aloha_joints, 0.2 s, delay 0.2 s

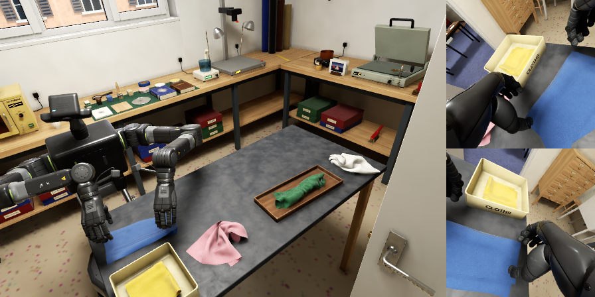R joints 121 27 -94 108 77 -91 104, 508 -59 101, -4 13 -99, 92 -38 -8, 56, tips 15 11 124, 21 82 125, 4 82 125, -13 83 122, -28 85 109. L joints 107 38 -80 88 90 -72 20, 583 116 100, -12 -4 -99, -83 55 8, 56, tips 15 -12 124, 21 -82 125, 4 -82 125, -13 -83 122, -28 -85 109. Torso joints 179. Base. Camera 1296 -66 823, -70 47 -54, 59 80 -8
[1.861, 0.661, -1.394, 1.536, 1.566, -1.259, 0.350, 0.58, 0.015, -0.012, 0.124, 0.021, -0.082, 0.125, 0.004, -0.082, 0.125, -0.013, -0.083, 0.122, -0.028, -0.085, 0.109, 2.118, 0.469, -1.647, 1.879, 1.349, -1.594, 1.819, 0.58, 0.015, 0.011, 0.124, 0.021, 0.082, 0.125, 0.004, 0.082, 0.125, -0.013, 0.083, 0.122, -0.028, 0.085, 0.109, 0.179, 0.000, 0.000, 0.000]

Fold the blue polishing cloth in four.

[1.795, 0.604, -1.314, 1.394, 1.716, -1.236, -0.015, 0.58, 0.015, -0.012, 0.124, 0.021, -0.083, 0.125, 0.004, -0.082, 0.125, -0.013, -0.083, 0.122, -0.027, -0.085, 0.109, 2.156, 0.372, -1.669, 1.931, 1.338, -1.682, 2.088, 0.58, 0.015, 0.012, 0.124, 0.021, 0.082, 0.125, 0.004, 0.082, 0.125, -0.013, 0.083, 0.122, -0.028, 0.085, 0.109, 0.179, 0.000, 0.000, 0.000]
